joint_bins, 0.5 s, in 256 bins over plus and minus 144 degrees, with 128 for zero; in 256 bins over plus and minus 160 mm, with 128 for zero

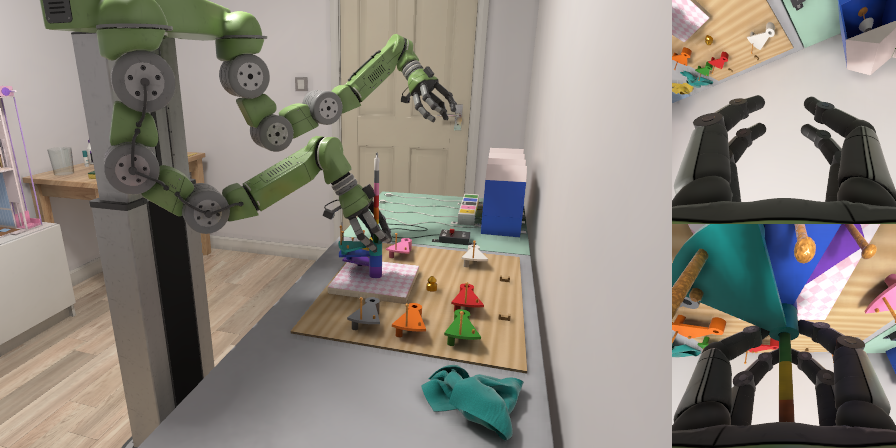R joints -44 -15 54 75 13 -107 -20, 495 82 899, 55 4 -84, -7 100 0, 23, tips 18 -19 146, 18 20 146, -18 5 146, -18 -4 146. L joints 46 24 75 29 98 -137 -92, 577 465 1171, 61 -36 -71, 50 87 0, 43, tips 18 30 147, 18 -29 146, -18 -30 147, -18 30 146. Torso joints 698. Base. Camera 762 -994 1310, -32 89 -31, 94 33 -1

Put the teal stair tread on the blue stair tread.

128 128 128 128 128 128 128 57 128 107 136 128 156 141 128 154 144 128 102 145 128 128 128 128 128 128 128 87 128 128 128 128 128 128 128 128 128 128 128 128 128 128 128 128
